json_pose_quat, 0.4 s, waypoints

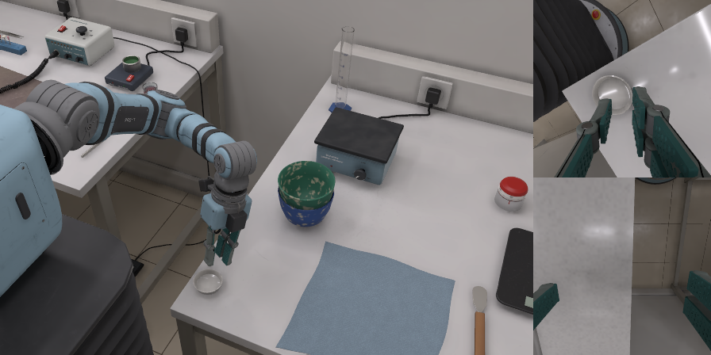R 552 -212 196, 0 0 -100, 0 100 0, 120. L 237 316 72, -12 -20 -97, 48 85 -23, 22. Camera 647 -330 989, -31 66 -68, 91 42 0
{"right": {"position": [0.552, -0.212, 0.196], "rotation": [0.000, 0.000, -1.000, 0.000], "gripper": 0.120}, "left": {"position": [0.237, 0.316, 0.072], "rotation": [0.032, -0.253, -0.960, 0.114], "gripper": 0.022}}

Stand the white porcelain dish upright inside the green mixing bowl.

{"right": {"position": [0.553, -0.212, 0.196]}, "left": {"position": [0.241, 0.315, 0.023], "rotation": [0.029, -0.258, -0.959, 0.117]}}
